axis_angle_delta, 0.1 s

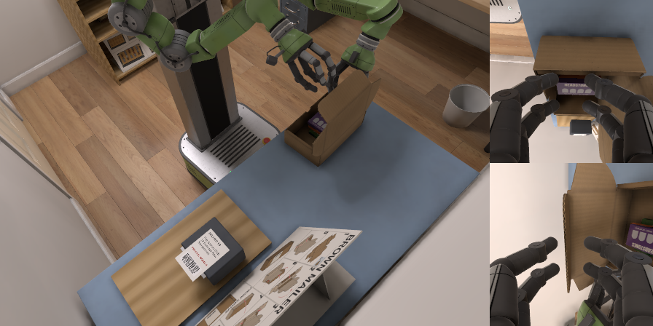R 525 -22 240, 85 1 -52, -52 0 -85, 30, tips 19 -23 146, 18 23 146, -18 23 147, -18 -24 146. L 521 93 92, 0 -57 -82, 100 0 0, 30, tips 18 23 147, 18 -23 147, -18 -23 147, -18 23 147. Base. Camera 902 -592 939, -42 31 -85, 70 71 -9

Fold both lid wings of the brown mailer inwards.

right position: 0.2 0.0 0.0; rotation: 0.02 0.96 -0.29 0.3; gripper: 3.0; thumb: 0.0 0.0 0.0; index: 0.0 0.0 0.0; middle: 0.0 0.0 0.0; ring: 0.0 0.0 0.0
left position: -0.1 0.0 -0.9; rotation: -0.46 -0.04 -0.89 0.2; gripper: 3.1; thumb: 0.0 0.2 0.1; index: 0.0 0.0 0.2; middle: 0.0 0.0 0.0; ring: 0.0 0.0 0.0
base: 0.0 0.0 0.0
